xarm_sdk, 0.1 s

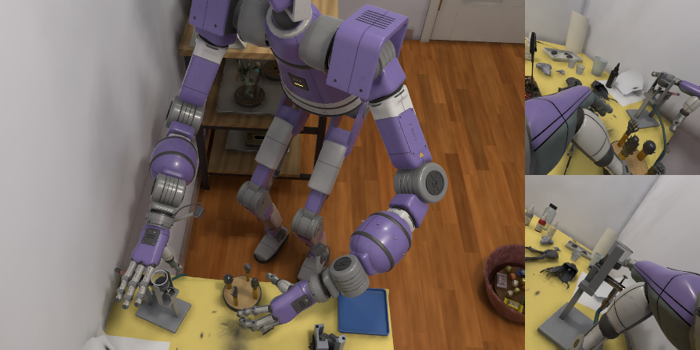R 647 -23 747, 43 15 -89, 86 25 45, 96, tips 47 -31 111, 27 144 97, 4 153 102, -18 145 97. L 537 190 739, 1 -83 -56, -100 -1 1, 96, tips 15 13 123, 21 -102 125, 4 -106 125, -13 -106 121. Base. Camera 1001 507 1827, -54 -35 -76, -54 84 0
right.set_servo_cartesian([646.9, -23.1, 746.7, 153.2, -1.1, 106.8])
right.set_gripper_position(850)
right.move_thumb(46.7, -30.9, 111.0)
right.move_index(26.7, 143.7, 96.7)
right.move_middle(4.1, 153.2, 102.0)
right.move_ring(-17.6, 144.7, 97.3)
left.set_servo_cartesian([537.4, 189.9, 739.4, 179.5, -56.0, -89.0])
left.set_gripper_position(850)
left.move_thumb(15.2, 12.7, 122.8)
left.move_index(20.6, -101.8, 125.4)
left.move_middle(4.1, -106.0, 125.4)
left.move_ring(-12.9, -106.3, 121.2)
base.move(0.0, 0.0, 0.0)

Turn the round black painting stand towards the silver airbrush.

right.set_servo_cartesian([646.9, -23.4, 746.5, 153.2, -1.0, 106.7])
right.move_thumb(46.9, -31.3, 110.7)
right.move_index(26.7, 143.2, 97.3)
right.move_middle(4.1, 153.2, 101.9)
right.move_ring(-17.7, 144.2, 98.0)
left.set_servo_cartesian([517.8, 181.8, 734.2, 179.6, -56.1, -81.9])
left.set_gripper_position(846)
left.move_thumb(15.3, 12.9, 122.8)
left.move_index(20.8, -106.1, 123.7)
left.move_middle(4.1, -106.1, 125.4)
left.move_ring(-12.9, -106.2, 121.2)
base.move(0.1, 0.1, 0.0)
